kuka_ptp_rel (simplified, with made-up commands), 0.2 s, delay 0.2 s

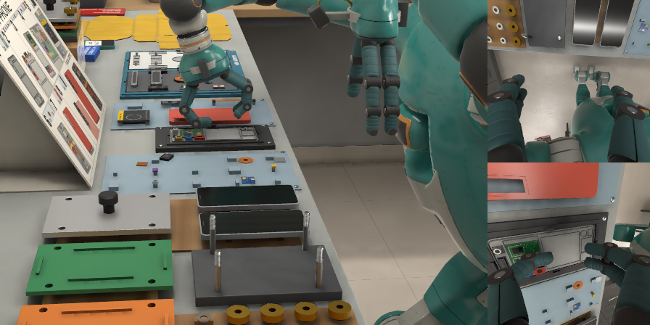R joints 110 73 -69 106 113 -100 -119, 441 -212 26, -32 1 -95, -95 1 32, 42, tips 0 -30 130, 12 29 131, -12 29 131. L joints 134 93 -52 135 -44 106 -8, 293 228 200, 0 0 -100, 0 -100 0, 126, tips 0 75 145, 12 -74 147, -12 -74 147. Torso joints 338. Base. Camera 561 1205 526, -10 -92 -38, -99 11 1

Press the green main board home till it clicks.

R: PTP_REL {A1 -0.29, A2 -0.02, A3 -0.06, A4 0.08, A5 -0.25, A6 0.24, A7 -0.06}
R: GRIP(41.6)
